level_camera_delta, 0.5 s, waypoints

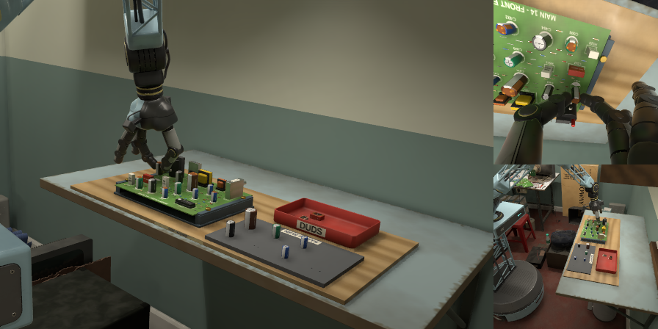R -192 330 1205, 10 96 25, -88 -3 47, 11, tips 0 -19 175, 30 106 171, 0 16 178, -30 100 174. Base. Camera 1213, 2 26 97, 100 -8 0

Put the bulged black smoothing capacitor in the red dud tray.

R550450470500500500489t500512495i500494503m500480491r500495502 B501500500
